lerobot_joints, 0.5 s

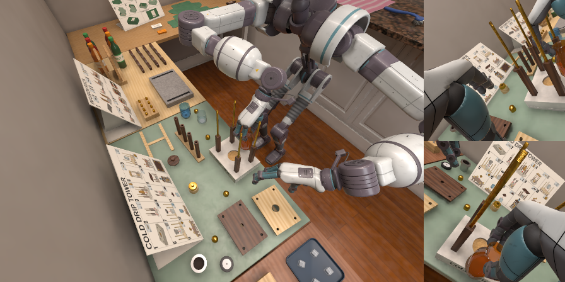R joints 126 7 -95 112 58 -95 105, 596 218 161, -1 -1 -100, 100 0 -1, 29, tips 22 31 153, 34 80 155, 9 81 154. L joints 46 81 -12 103 119 -49 -46, 681 454 179, 23 -25 -94, -63 70 -34, 119, tips 22 14 152, 30 -130 154, 6 -130 154. Torso joints 389. Base. Camera 1012 570 861, -31 -48 -82, -81 59 -4
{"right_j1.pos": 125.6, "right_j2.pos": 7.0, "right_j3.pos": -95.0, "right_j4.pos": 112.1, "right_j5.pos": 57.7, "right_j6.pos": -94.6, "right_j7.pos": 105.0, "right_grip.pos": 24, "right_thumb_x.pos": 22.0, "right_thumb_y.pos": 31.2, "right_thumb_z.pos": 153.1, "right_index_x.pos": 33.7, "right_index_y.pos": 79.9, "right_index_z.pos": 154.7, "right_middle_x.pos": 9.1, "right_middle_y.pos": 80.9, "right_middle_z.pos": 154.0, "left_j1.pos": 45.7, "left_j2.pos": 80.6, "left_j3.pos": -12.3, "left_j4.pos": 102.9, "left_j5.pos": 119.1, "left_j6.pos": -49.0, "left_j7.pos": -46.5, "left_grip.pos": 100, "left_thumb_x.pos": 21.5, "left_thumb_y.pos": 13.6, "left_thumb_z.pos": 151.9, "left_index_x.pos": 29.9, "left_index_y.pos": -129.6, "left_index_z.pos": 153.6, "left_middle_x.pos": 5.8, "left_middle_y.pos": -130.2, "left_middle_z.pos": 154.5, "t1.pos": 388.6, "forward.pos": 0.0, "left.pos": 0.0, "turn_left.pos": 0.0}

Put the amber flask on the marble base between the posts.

{"right_j1.pos": 123.1, "right_j2.pos": 8.2, "right_j3.pos": -95.1, "right_j4.pos": 104.5, "right_j5.pos": 54.4, "right_j6.pos": -89.9, "right_j7.pos": 98.0, "right_grip.pos": 12, "right_thumb_x.pos": 23.8, "right_thumb_y.pos": 51.1, "right_thumb_z.pos": 148.0, "right_index_x.pos": 32.0, "right_index_y.pos": 68.7, "right_index_z.pos": 151.2, "right_middle_x.pos": 8.5, "right_middle_y.pos": 73.0, "right_middle_z.pos": 151.0, "left_j1.pos": 45.5, "left_j2.pos": 80.8, "left_j3.pos": -12.2, "left_j4.pos": 103.0, "left_j5.pos": 119.3, "left_j6.pos": -48.8, "left_j7.pos": -46.5, "left_grip.pos": 100, "left_thumb_x.pos": 21.5, "left_thumb_y.pos": 13.6, "left_thumb_z.pos": 151.9, "left_index_x.pos": 29.9, "left_index_y.pos": -129.6, "left_index_z.pos": 153.6, "left_middle_x.pos": 5.8, "left_middle_y.pos": -130.1, "left_middle_z.pos": 154.5, "t1.pos": 388.7, "forward.pos": 0.0, "left.pos": 0.0, "turn_left.pos": 0.0}
